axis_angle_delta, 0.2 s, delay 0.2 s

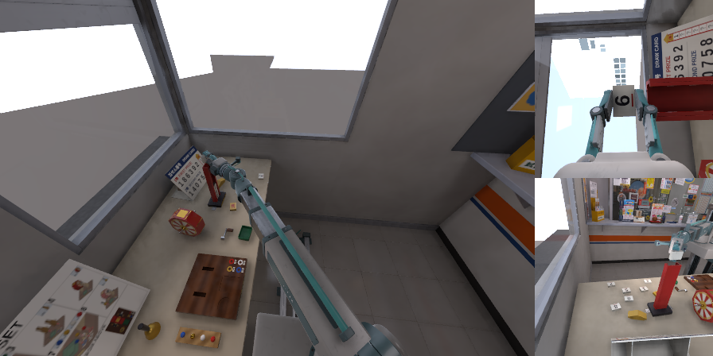R 707 542 1082, 60 80 0, 0 0 -100, 35. Camera 38 179 1597, 73 8 -68, 11 -99 0

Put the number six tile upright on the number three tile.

position: 0.0 0.0 -1.7; rotation: -0.06 0.03 -1.00 0.4; gripper: 2.2
